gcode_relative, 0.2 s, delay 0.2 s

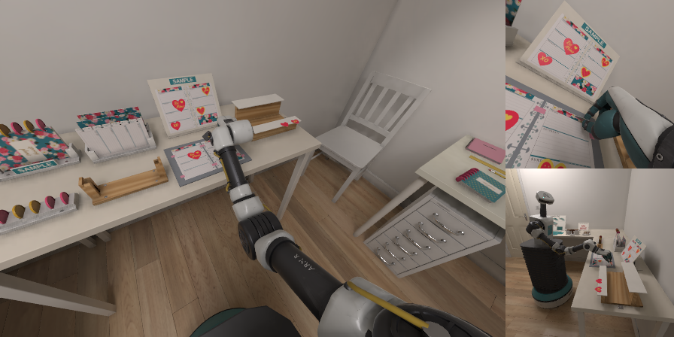R 787 -226 814, 44 -2 -90, 90 -4 44, 0, tips 15 39 124, 17 53 125, 6 44 66, -10 41 59, -21 40 54. Base. Head -26 34. Camera 178 -41 1262, 60 -36 -71, -43 -90 9

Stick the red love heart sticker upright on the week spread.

G91 G1 X-2.1 Y0.3 Z-4.0 A0.3 B7.5 C0.1 S0.0
